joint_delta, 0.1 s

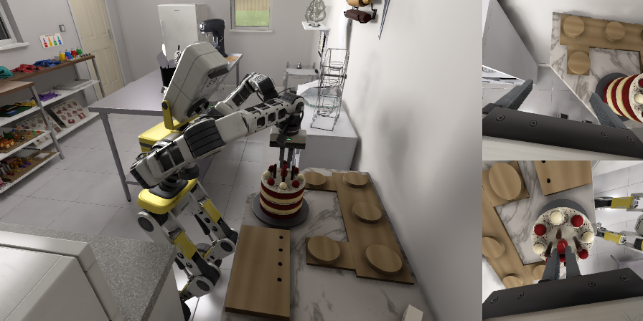R joints 128 8 -105 74 128 -93 -42, 436 2 200, 0 0 -100, -97 -25 0, 12. L joints 151 67 -115 130 -80 88 64, 374 261 198, 50 4 -87, 9 -100 0, 110. Torso joints 310. Base. Camera 602 -732 676, -35 77 -53, 91 41 0

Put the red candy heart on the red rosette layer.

R493503498511494509505499 B500500500
